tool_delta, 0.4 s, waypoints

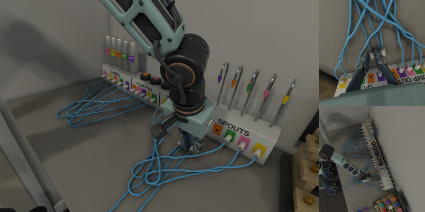R 110 332 334, 23 93 29, -77 0 63, 19. Base. Camera 1227, 3 52 85, 100 -6 0

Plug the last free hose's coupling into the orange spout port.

R500500500501500501481 B500500500
